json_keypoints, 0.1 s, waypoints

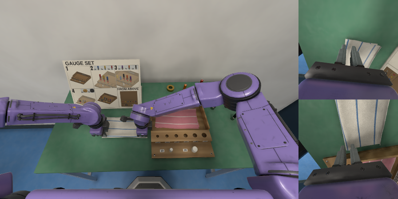R 387 32 46, 0 -1 -100, 100 0 0, 18. L 389 240 44, 0 0 -100, 100 0 0, 18. Base. Head 0 54. Camera 124 0 712, 59 0 -81, 0 -100 0
{"right": {"points": [387.3, 32.6, 166.4, 368.2, 32.0, 46.5, 405.7, 32.0, 46.3]}, "left": {"points": [389.1, 240.7, 163.7, 408.1, 240.2, 43.7, 370.2, 240.1, 43.7]}, "base": [0.0, 0.0, 0.000], "head": [0.002, 0.941]}

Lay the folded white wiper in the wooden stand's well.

{"right": {"points": [387.3, 33.0, 163.9, 368.5, 32.7, 43.9, 406.1, 32.7, 43.9]}, "left": {"points": [389.0, 240.9, 163.7, 407.9, 240.6, 43.7, 369.9, 240.4, 43.7]}, "head": [0.017, 0.932]}
